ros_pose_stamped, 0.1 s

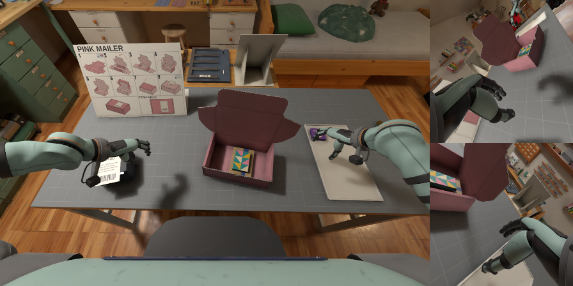R 391 -369 121, 0 0 -100, 93 37 0, 67, tips 13 0 105, 18 79 105, 4 80 106. L 350 239 127, 11 -13 -98, -63 75 -18, 30, tips 13 -18 105, 18 -60 105, 4 -60 105. Base. Head 0 55. Camera 80 0 626, 55 0 -84, 0 -100 0
right_pose: {position: {x: 0.3906, y: -0.3693, z: 0.1210}, orientation: {x: -0.563, y: -0.827, z: -0.001, w: 0.002}}
right_gripper: {position: 0.0673}
right_thumb: {thumb_x: 0.0129, thumb_y: -0.0004, thumb_z: 0.1048}
right_index: {index_x: 0.0178, index_y: 0.0790, index_z: 0.1053}
right_middle: {middle_x: 0.0035, middle_y: 0.0799, middle_z: 0.1055}
left_pose: {position: {x: 0.3505, y: 0.2395, z: 0.1267}, orientation: {x: -0.342, y: 0.936, z: -0.083, w: 0.030}}
left_gripper: {position: 0.0298}
left_thumb: {thumb_x: 0.0130, thumb_y: -0.0180, thumb_z: 0.1047}
left_index: {index_x: 0.0176, index_y: -0.0603, index_z: 0.1051}
left_middle: {middle_x: 0.0037, middle_y: -0.0603, middle_z: 0.1049}
base: {forward: 0.0000, left: 0.0000, turn_left: 0.000}
head: {pan: 0.002, tilt: 0.959}

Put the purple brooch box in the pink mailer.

right_pose: {position: {x: 0.4459, y: -0.4025, z: 0.1192}, orientation: {x: -0.659, y: -0.752, z: 0.000, w: -0.004}}
right_gripper: {position: 0.0676}
right_thumb: {thumb_x: 0.0130, thumb_y: -0.0007, thumb_z: 0.1048}
right_index: {index_x: 0.0178, index_y: 0.0793, index_z: 0.1048}
right_middle: {middle_x: 0.0035, middle_y: 0.0803, middle_z: 0.1054}
left_pose: {position: {x: 0.3514, y: 0.2395, z: 0.1264}, orientation: {x: -0.342, y: 0.936, z: -0.082, w: 0.029}}
left_gripper: {position: 0.0302}
left_thumb: {thumb_x: 0.0128, thumb_y: -0.0181, thumb_z: 0.1047}
left_index: {index_x: 0.0175, index_y: -0.0604, index_z: 0.1051}
left_middle: {middle_x: 0.0037, middle_y: -0.0599, middle_z: 0.1049}
